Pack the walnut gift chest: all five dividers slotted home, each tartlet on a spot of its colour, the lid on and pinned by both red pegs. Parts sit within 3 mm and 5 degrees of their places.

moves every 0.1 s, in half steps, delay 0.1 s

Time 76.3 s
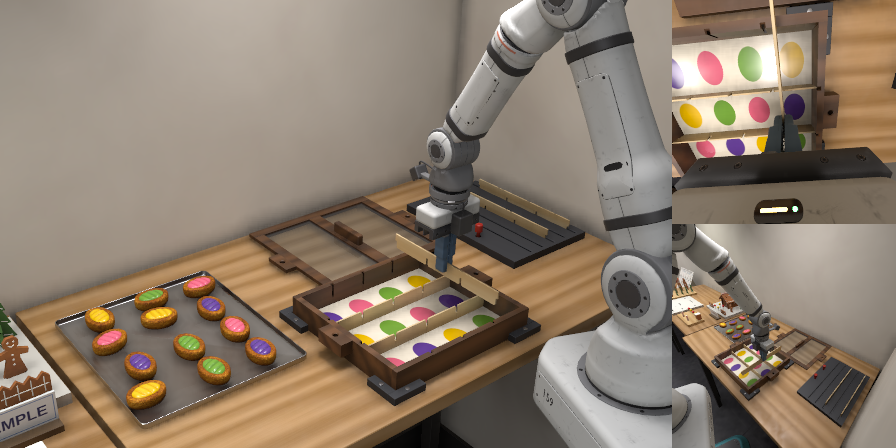C527 R551698590500600501580500561002e583564545

R495506487
hold
hold
R498510501
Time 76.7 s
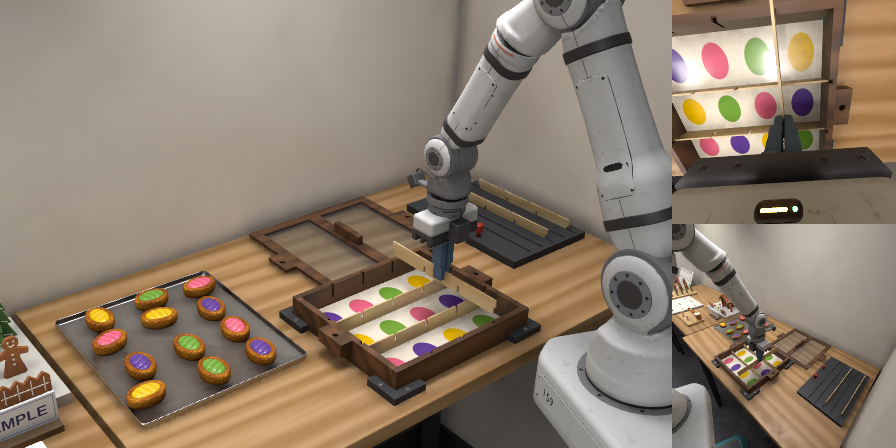C527 R551700587500600501580500561002e582564544

R499520503500498500500
R499522503
R498518501
R500518500
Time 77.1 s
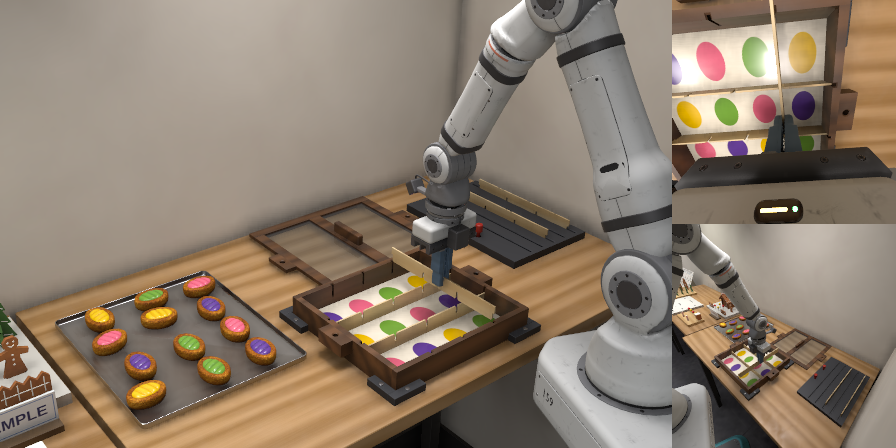C527 R550703587500600500579500561002e580565546

R500520500
R500524500
R500526500
R500526500
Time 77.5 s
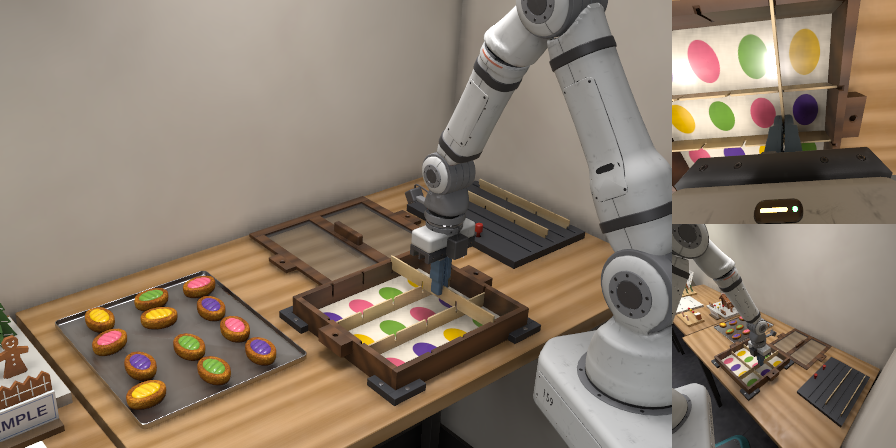C527 R550708587500600500579500561002e578568549

R500522500
R500518500
R500516500
R500510500
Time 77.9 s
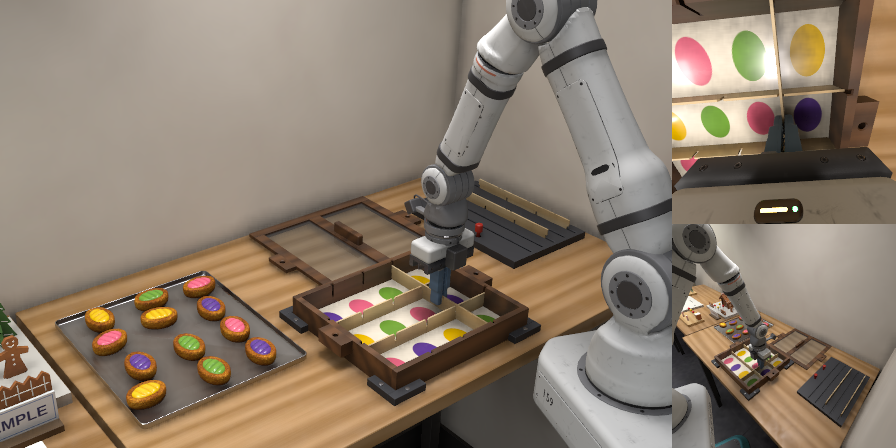C527 R550713587500600500579500561002e575571553

hold
hold
R500504500500500500520
hold
hold
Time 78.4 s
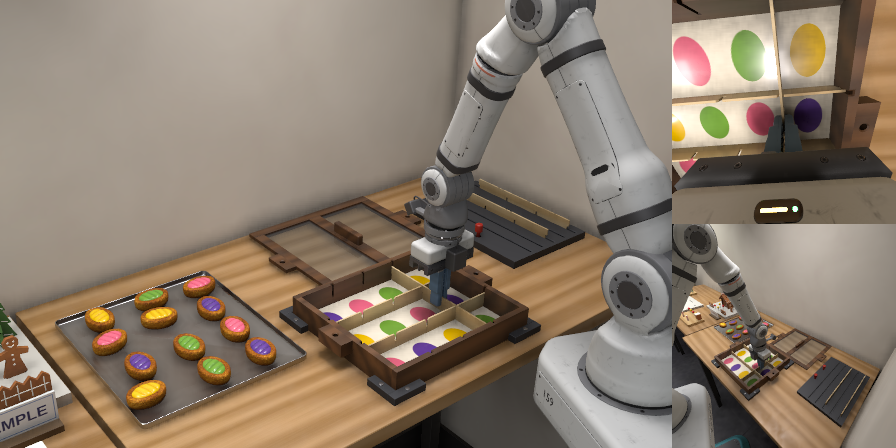C527 R550713587500600500579500561007e575571553

hold
hold
hold
R500492500
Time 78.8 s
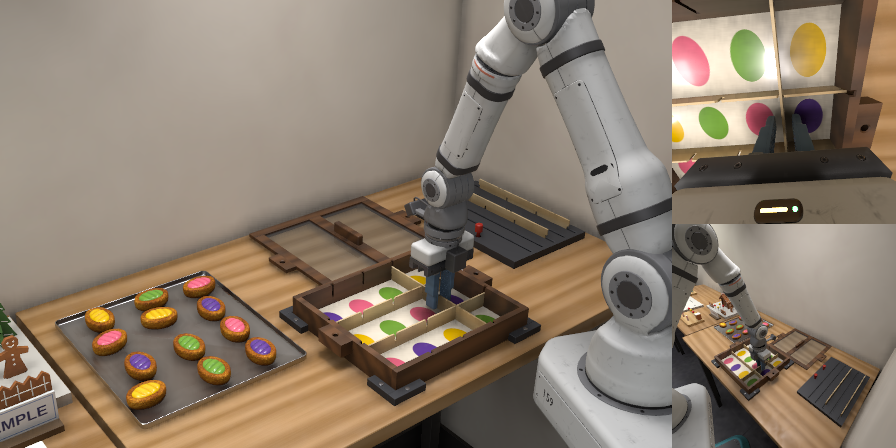C527 R550714587500600500579500561022e574571554

R500480500
R500466500
R500456500
R507454514
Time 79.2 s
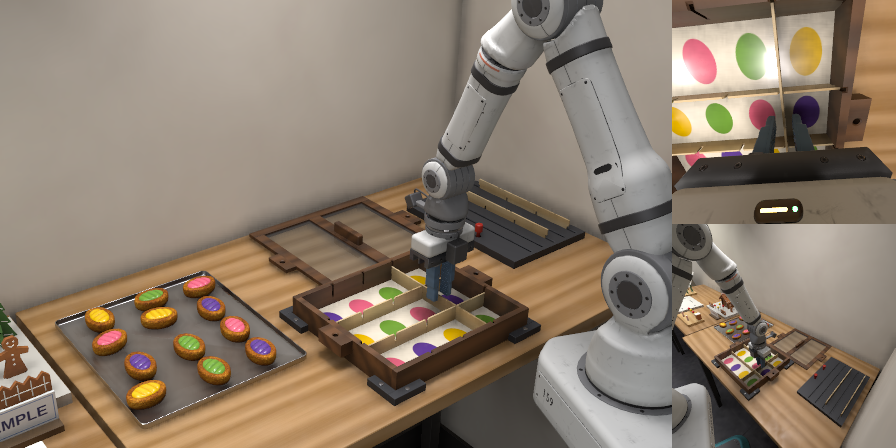C527 R550708587499600501579500561022e576569551

R520456540
R531466565
R540478584
R543486593
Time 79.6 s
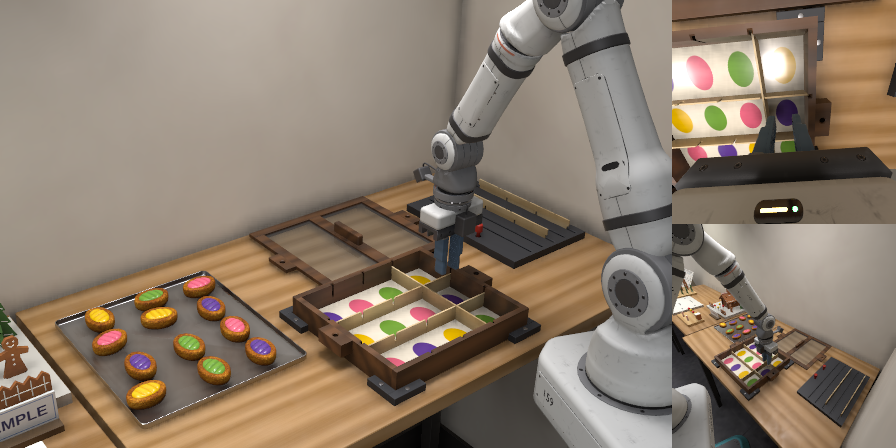C527 R555700597499600500579500561022e583566549

R544492595
R545496592502502499500
R545498592
R545498592
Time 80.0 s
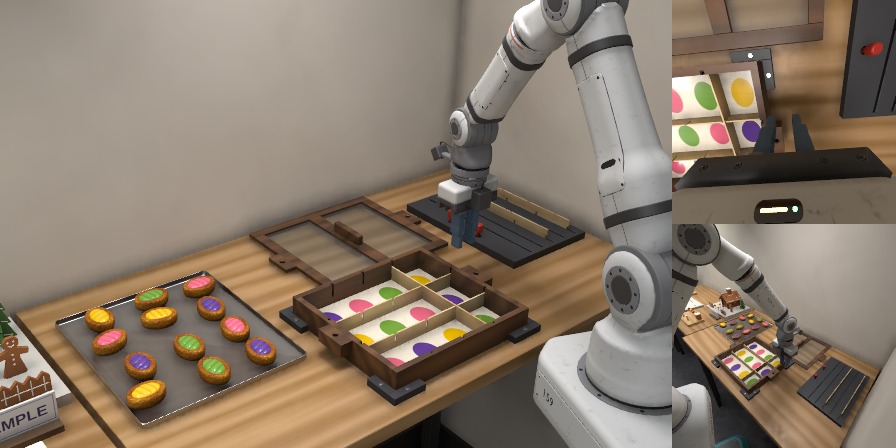C527 R565698618500600501580500560022e588570558

R544500595
R544502595
R545502592
R545504592
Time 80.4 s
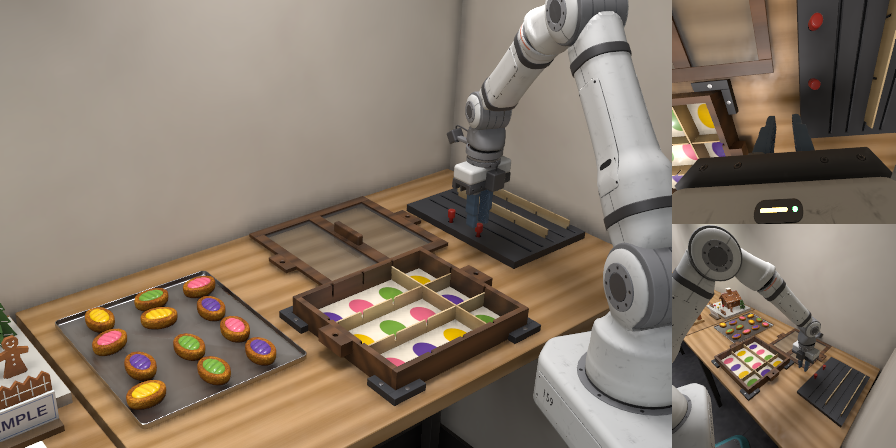C527 R575699638500600500580500560022e592577569

R545506592
R543508593
R543510593
R541512587
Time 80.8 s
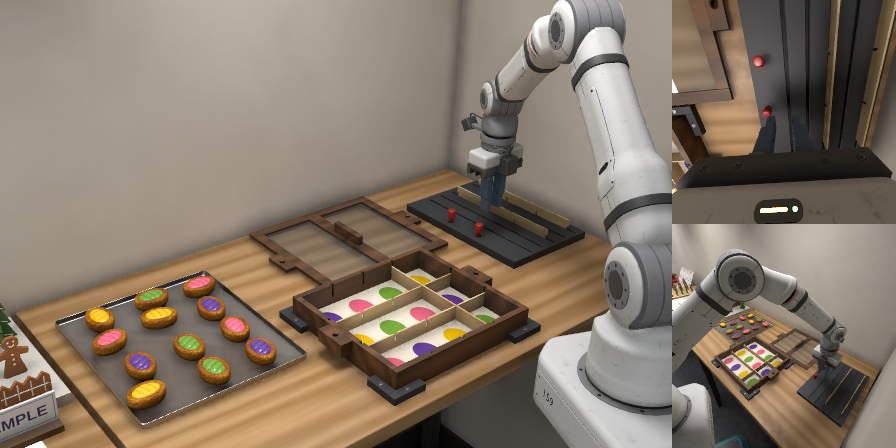C527 R585700659500600500580500560022e597587581

R538514578
R530514562
R520512540
R510508522
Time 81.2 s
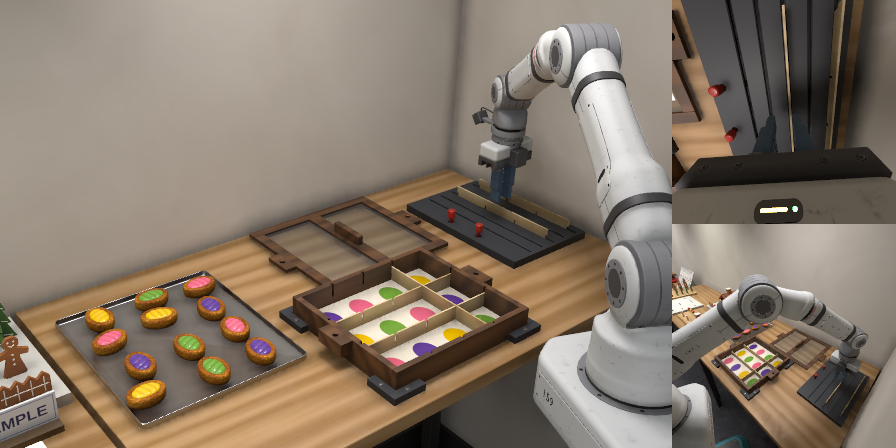C527 R593703674500600500580500560022e601600591

hold
hold
hold
R498514501
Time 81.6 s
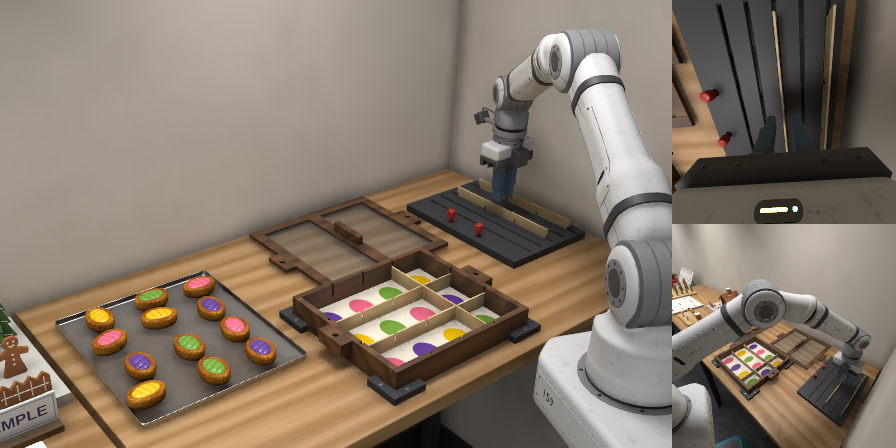C527 R594704676500600501580499560022e601603593

R499530503
R501534502
R500530500
R499526498
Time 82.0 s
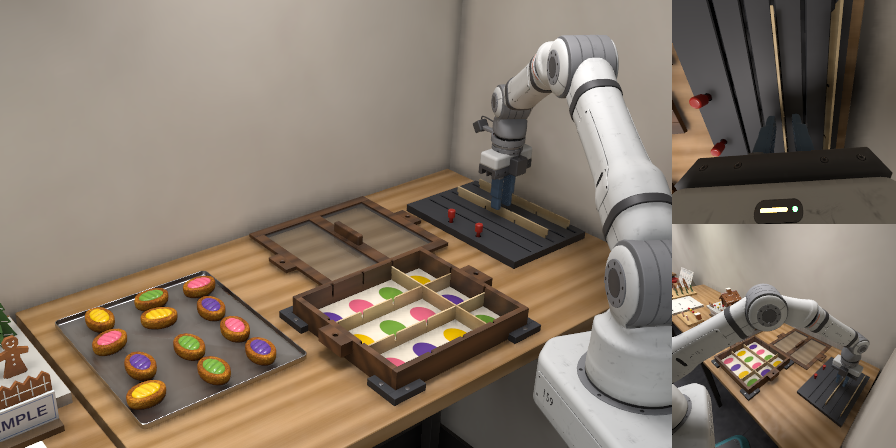C527 R594709676500600501580499560022e601605594

R500520500
R500510500
hold
hold
